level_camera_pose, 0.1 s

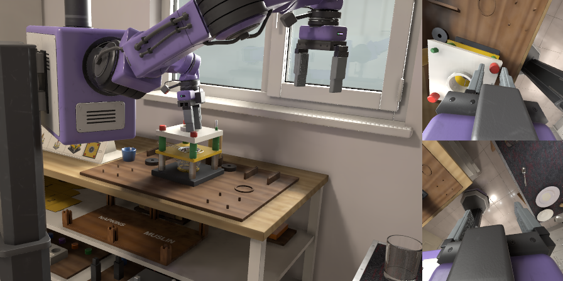R 236 96 936, 0 100 0, 54 0 -84, 94. L -44 304 1390, 14 99 -8, -46 -1 -89, 38. Base. Camera 515, 1 24 97, 100 -4 0
R559524484500600500554500416094 L489576597514599492454499411038 B500500500

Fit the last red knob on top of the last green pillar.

L484573610512599494459499409038
